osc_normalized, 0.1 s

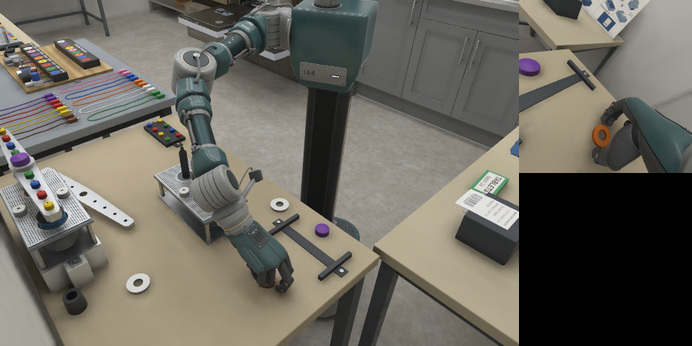R 649 79 814, 0 0 -100, 19 98 0, 48, tips 15 15 124, 24 78 126, 7 78 125, -10 40 66, -21 39 60. Base. Camera 1111 269 1458, -73 -32 -60, -40 92 -1

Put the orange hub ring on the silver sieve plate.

[0.002, 0.000, -0.002, 0.000, 0.000, 0.000, 0.07, 0.000, 0.022, 0.001, 0.001, -0.021, -0.001, 0.000, -0.014, -0.002, 0.000, 0.000, 0.000, 0.000, 0.000, 0.000, 0.000, 0.000, 0.000]
